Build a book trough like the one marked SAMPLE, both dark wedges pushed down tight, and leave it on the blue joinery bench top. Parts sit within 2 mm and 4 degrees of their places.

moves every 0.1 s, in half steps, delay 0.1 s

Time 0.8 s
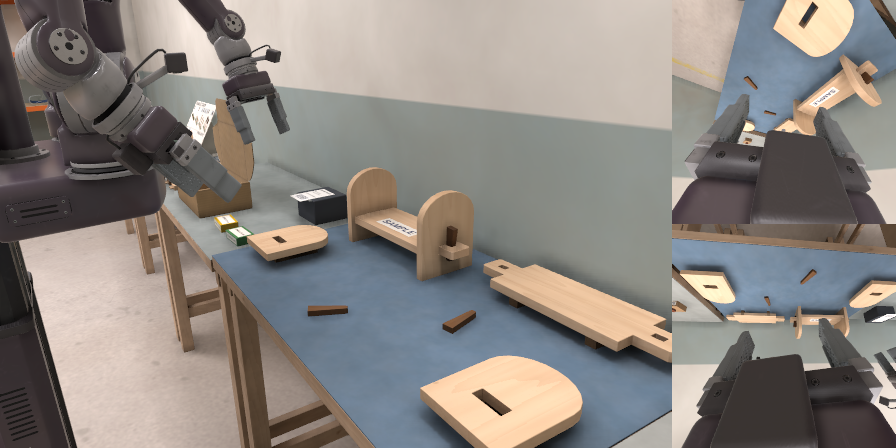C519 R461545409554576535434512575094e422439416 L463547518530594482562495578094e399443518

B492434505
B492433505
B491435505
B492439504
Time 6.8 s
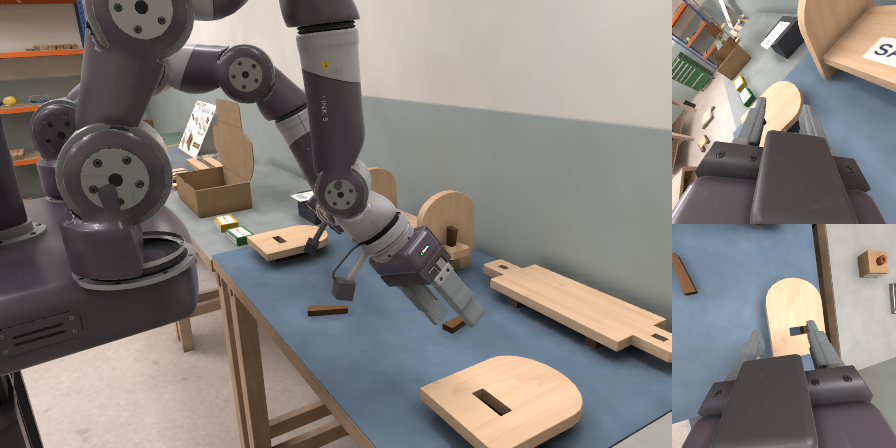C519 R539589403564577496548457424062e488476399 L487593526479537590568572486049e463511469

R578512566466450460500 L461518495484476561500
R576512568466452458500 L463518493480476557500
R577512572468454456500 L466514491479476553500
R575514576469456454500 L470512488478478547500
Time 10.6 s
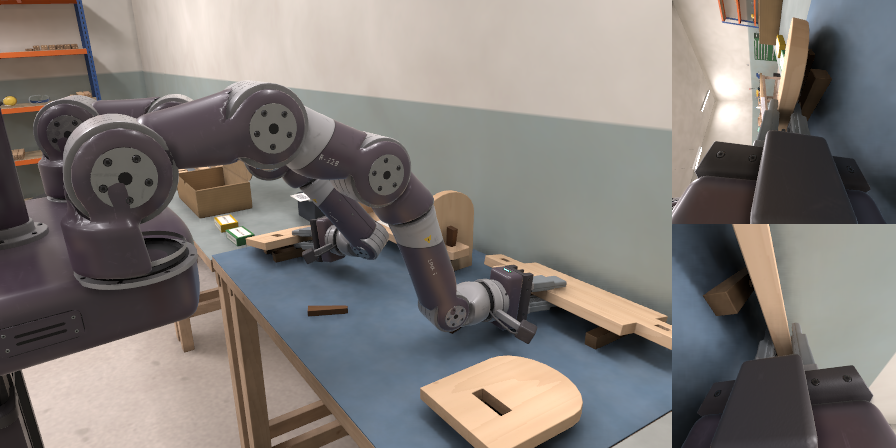C519 R592606454592511537509401505023e508540416 L471607533431519570508598481018e466546481

R496492501
hold
hold
hold
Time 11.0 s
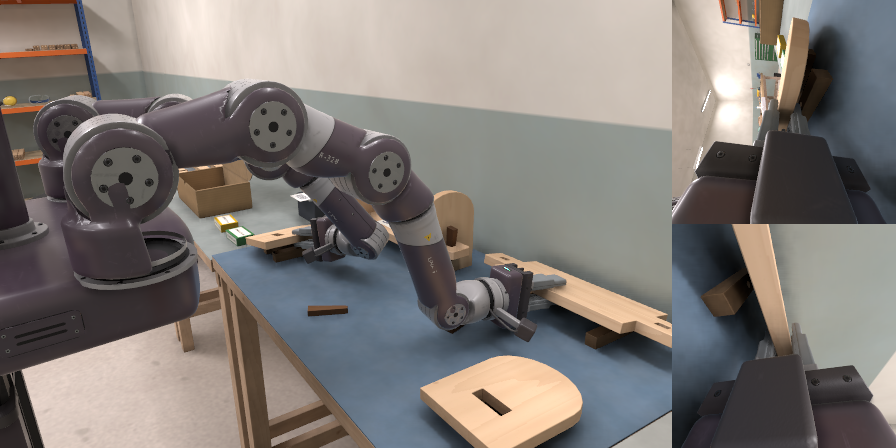C519 R592606454592511537509401505023e508540416 L471607533431519570508598481018e466546481

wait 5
R475486491501500496500 L500478502501506492500
R451476481 L501458504499514482500
R427466472501498496500 L503438504498522472500
R413462468 L500428502500526468500
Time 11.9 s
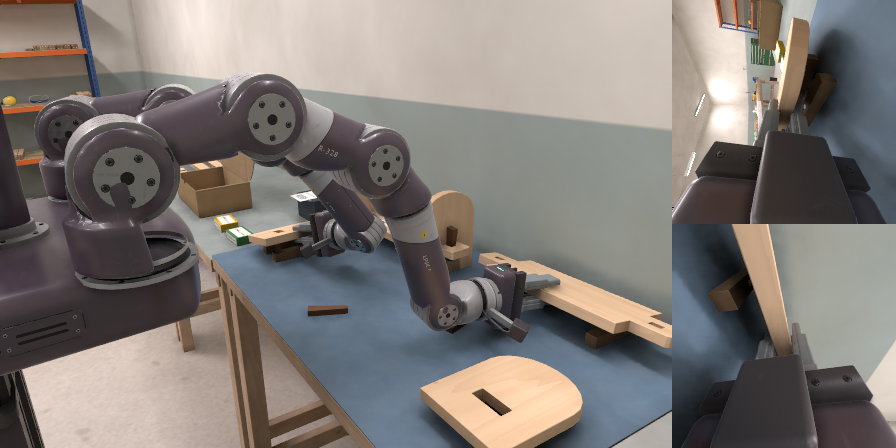C519 R586603451592510537509400505023e507533416 L472602534438525574515597479018e467529480

R405458469499498494500 L502426502499526464500
R403456473 L503436504497526464500
R403456485501498492500 L503448506499528464500
R403456497 L499458506499528464500
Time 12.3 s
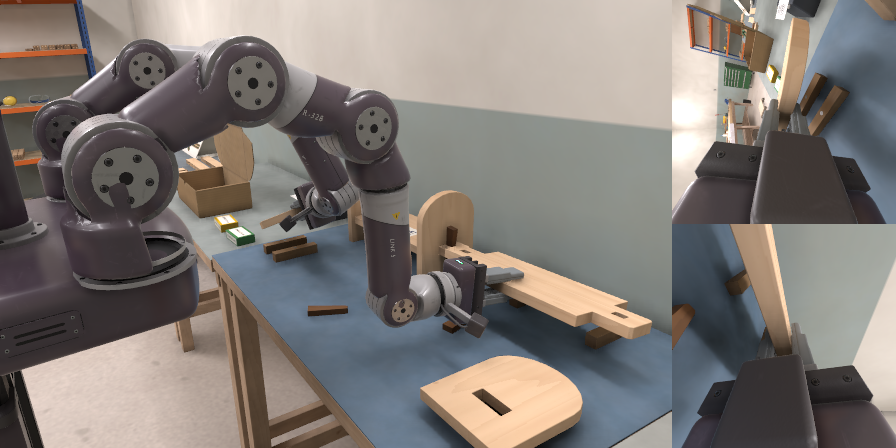C519 R569597445592509538507400506023e504525417 L473590535461539583533590473018e462508478

R403454514501498494500 L499466504499526464500
R405452527499498492500 L497472505499526464500
R412456547499496492500 L497480505499526464500
R418460562501496492500 L497486505499528464500
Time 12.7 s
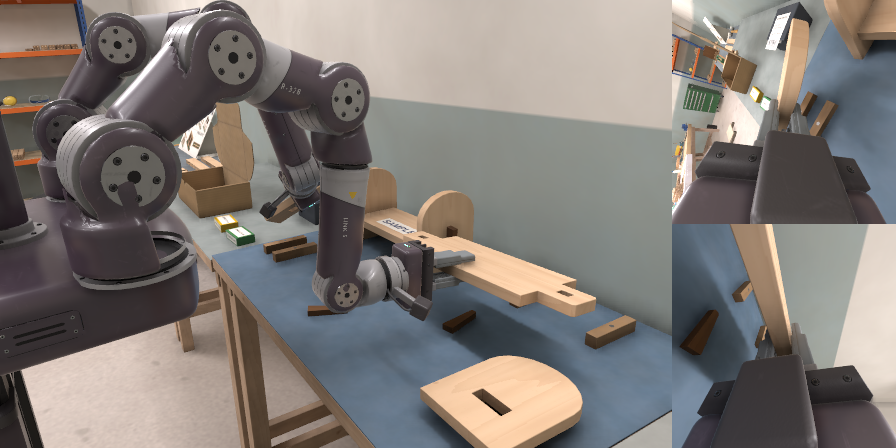C519 R546587448592505539503400506022e491516427 L473583536495548588551577461018e450491478

R426466575501496494500 L497490505499528464500
R433474582499496494500 L497494505499528464500
R438480590499496492500 L497498505499528464500
R442488591501496492500 L497502505499528464500
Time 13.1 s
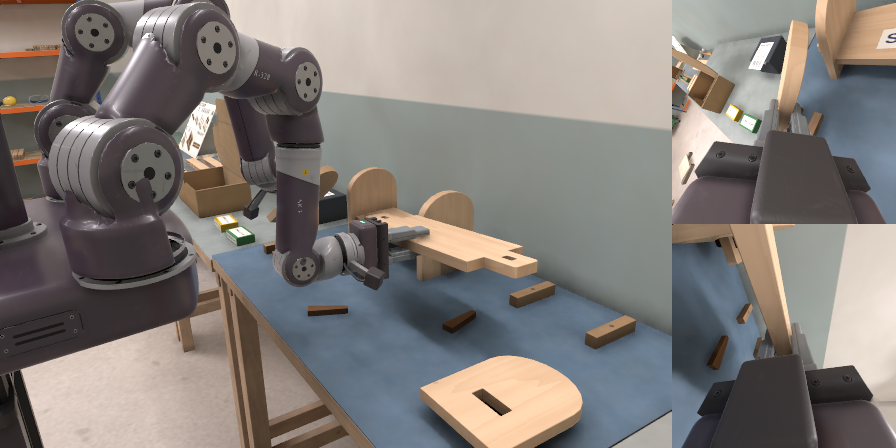C519 R532582464592502540500400506022e475513440 L473582537527547584559561447018e441488482

R444496591501496494500 L495506505499528462500
R444506591501494494500 L496506503499528462500
R440516587 L496508503501528462500
R438524579499496494500 L496508501501528464500
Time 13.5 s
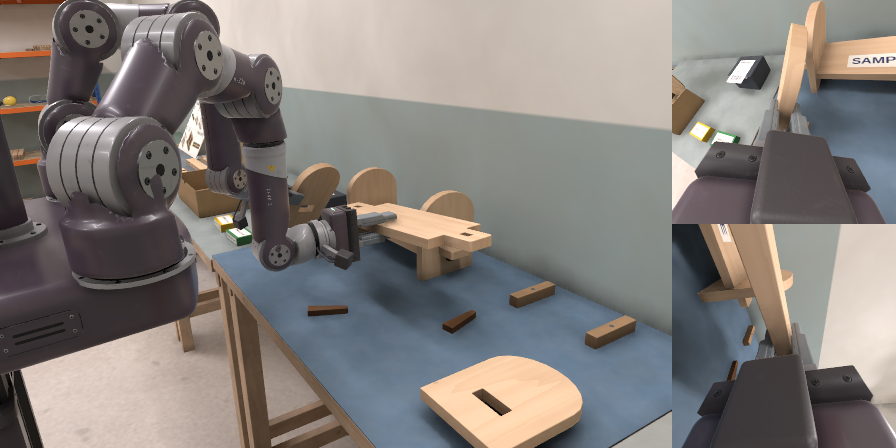C519 R520582483591498542495400506022e462517449 L473584537556538574561542433018e435495492

R439528567499496494500 L494506501499528466500
R443530554 L496504501500524468500
R455526539501496496500 L496502499500518474500
R467520525 L496500499501512482500
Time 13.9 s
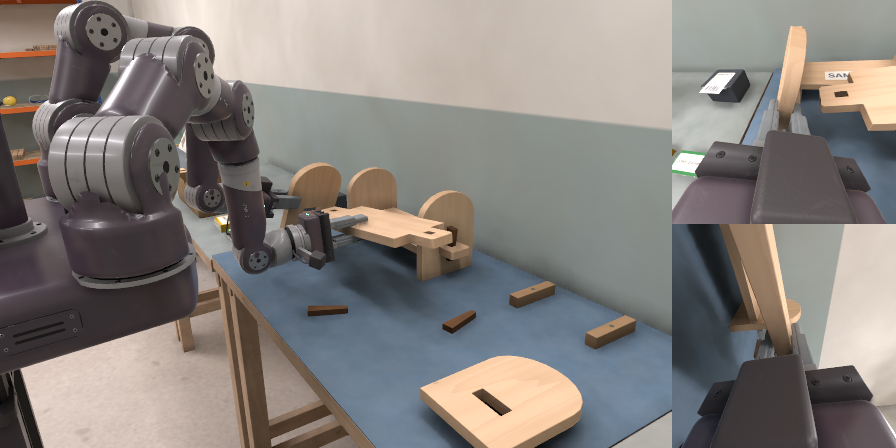C519 R507589497590497543493400506022e452527454 L472586537576523561555526421018e428505503

R483508510 L498496498503506490500e482520515
R494500501
hold
L500496498
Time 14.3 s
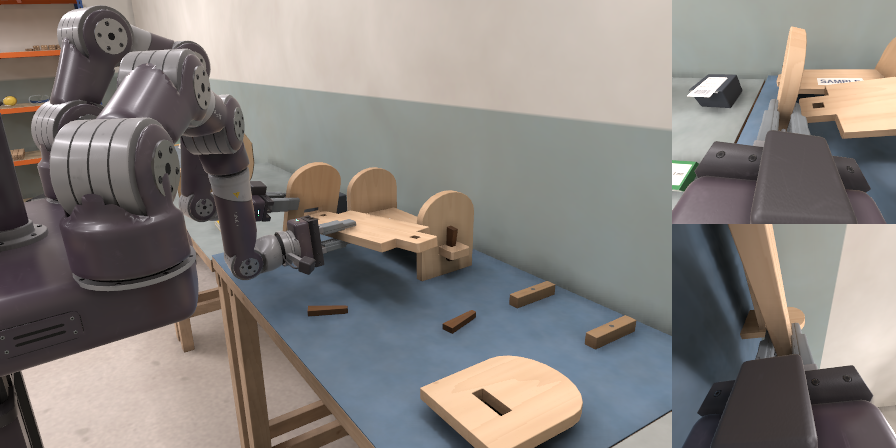C519 R504591500590496544492400506022e450529454 L472587537580519557553523418018e426507504

L500498498502502498500
hold
hold
R501496496
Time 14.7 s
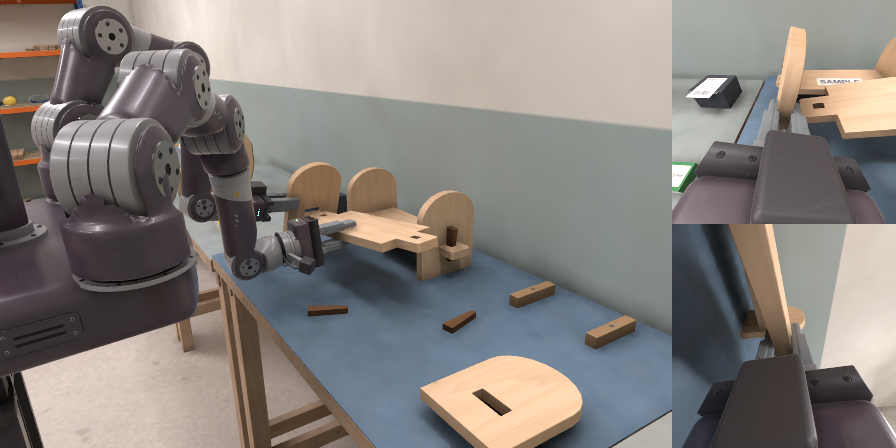C519 R504591500590496544492400506022e450529454 L472587537580518557553523418018e426508505

hold
hold
hold
L501496490501500496500
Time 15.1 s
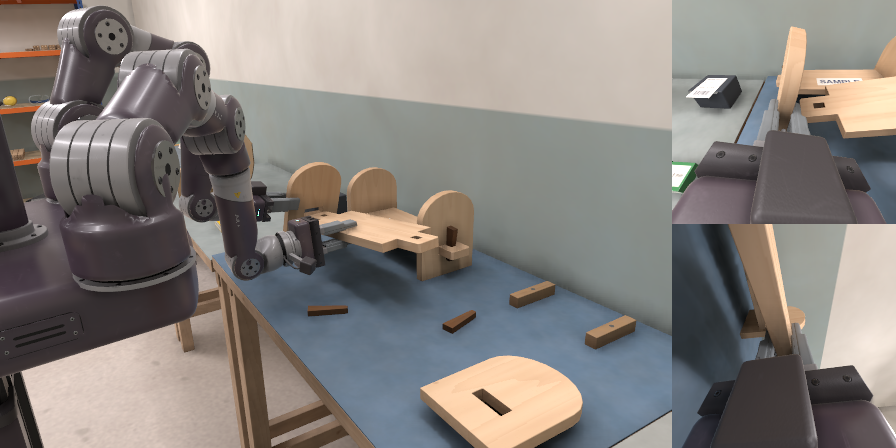C519 R505591500590496544492400506022e450529454 L472587537580518557553523418018e426508505

L501498482503500494500
L504500473503498492500
L506498471503498492500
L504498473503500492500
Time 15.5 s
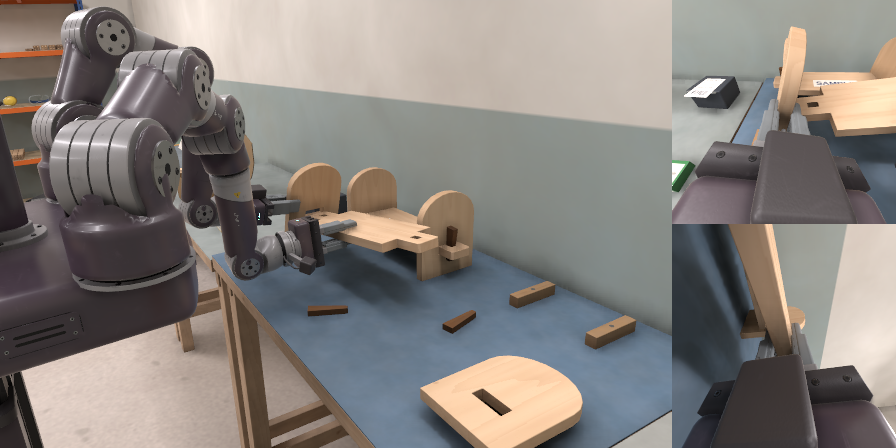C519 R505591500590496544492400506022e450529454 L473587533580514558555521419018e429511502

L501498480503500494500
L502498488
L503498490
L503502492
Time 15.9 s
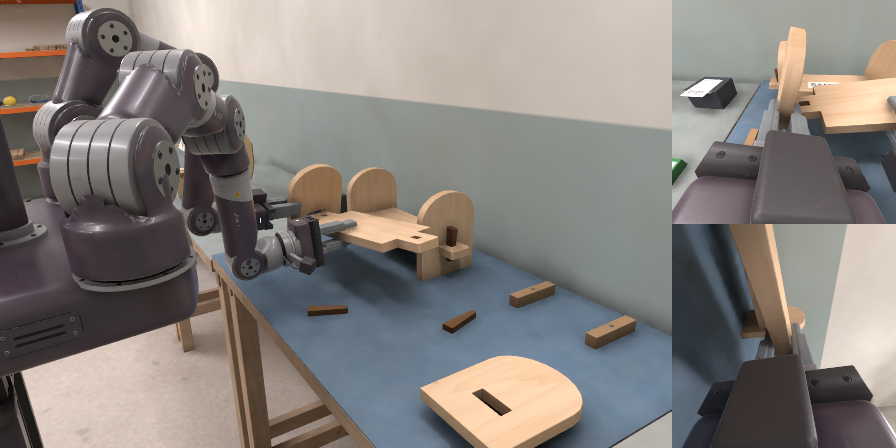C519 R505591500590496544492400506022e450529454 L473588531581511558555521419018e430513501

L501506494500500498500
L499508496497500496500
L498508498493500493500
L496504501484500488500
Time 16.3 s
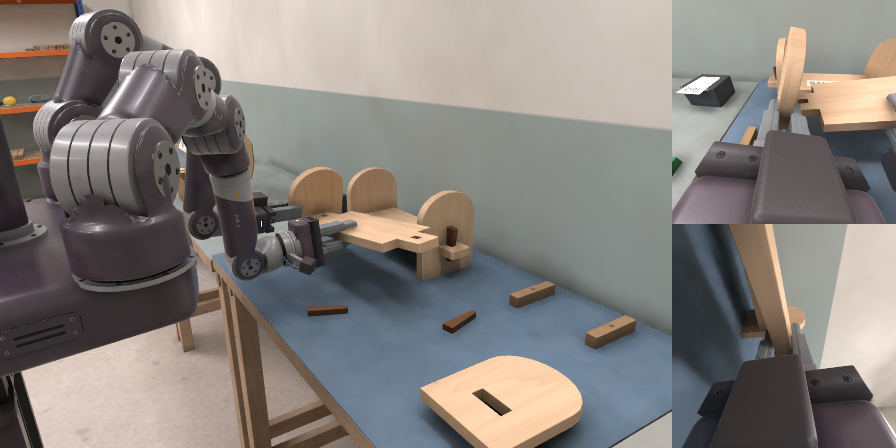C519 R505592500590496544492401506022e450529454 L474589530581511558555519419018e431514500

L496500503478500485500
L496496503475500481500
L496496501475500481500
L498494498482500486500
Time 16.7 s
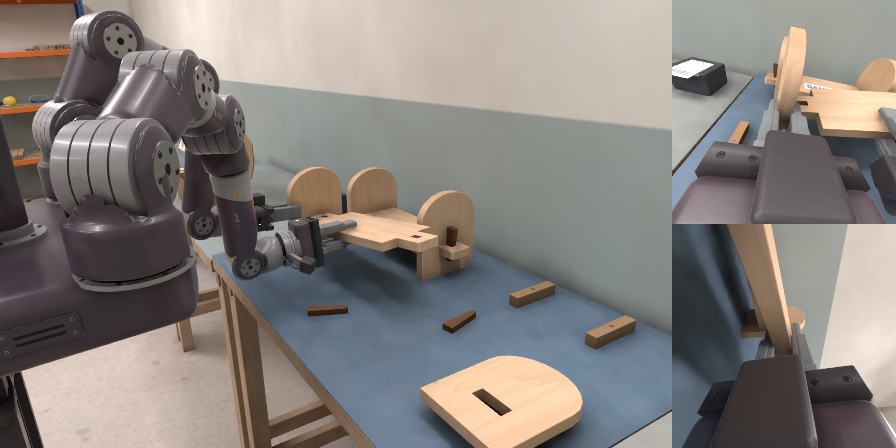C519 R505591500590496544492401507022e450529454 L473590531582511556556496417018e429515503

L501492494489500491500
L507490489
L506490487
L505492489
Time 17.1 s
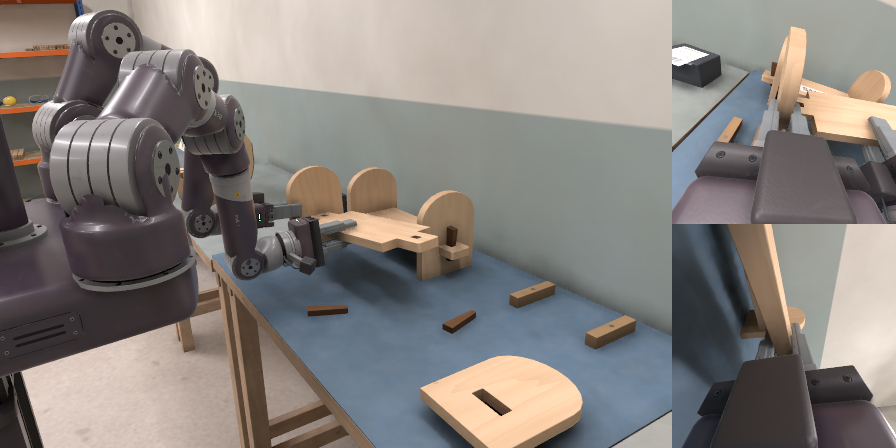C519 R505591500590496544492400506022e450529454 L474589530583512555556489418018e430514502

L501494494
hold
hold
L500496498502500498500
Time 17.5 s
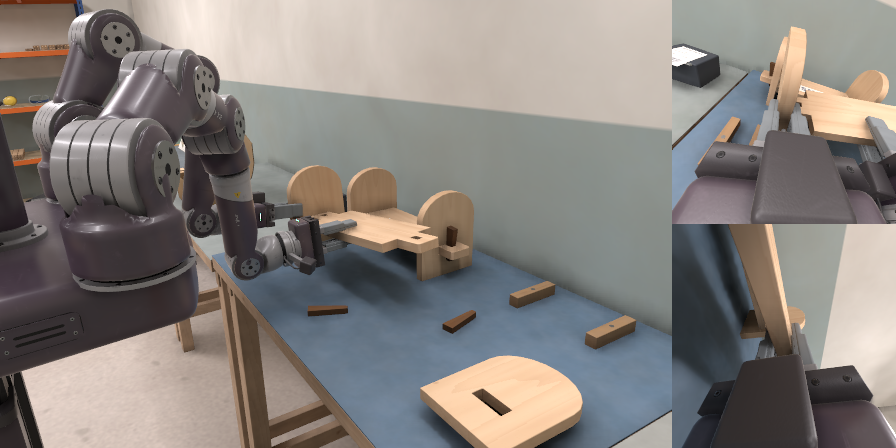C519 R505591500590496544492400506022e450529454 L474589529583512555556489418018e430514501

hold
R494500503 L500498498
R490502512500502498500 L500502500
R483508523498502498500 L498506502500502498500
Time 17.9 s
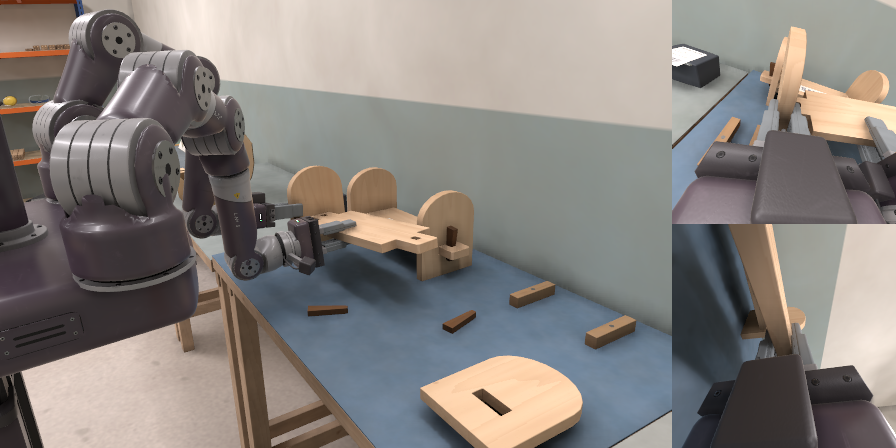C519 R504592501590496544492400505022e450529454 L474589529583512555556489418018e430514502

R478512531 L498510502
R478516531500500498500 L499514504498502498500
R482518529 L501514504
R485518522502500500500 L500512502500502498500
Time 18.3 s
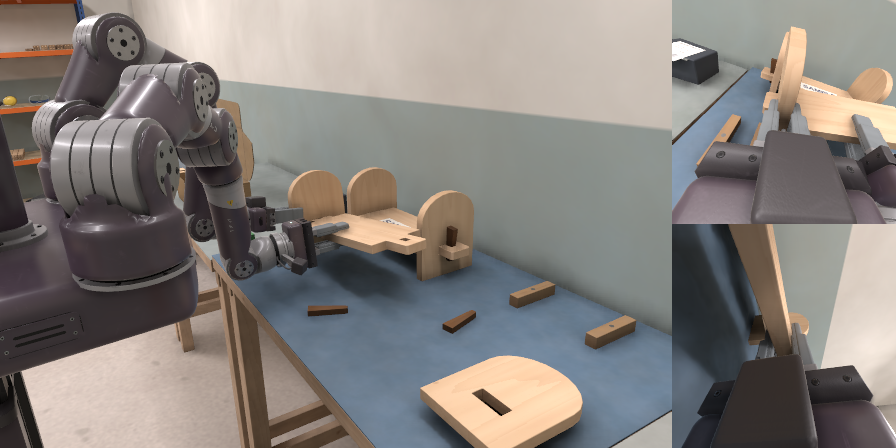C519 R500595507591496542492401507022e446534456 L474593531584512554555488417018e430517503

R488518516502500502500 L500510502500502498500
R491514509502500502500 L500508502498502498500
R496510503502500500500 L500506502
R498506500 L500504500
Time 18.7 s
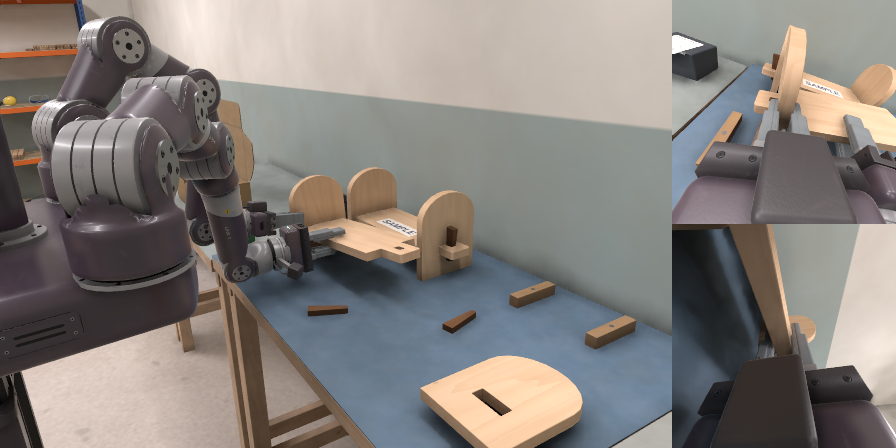C519 R498600511591498541495400505022e445539456 L475596532584513553554487417018e429520505

R500504498 L500506498500502498500
R499500496500500498500 L500504498
L499502496
L497500496500500498500
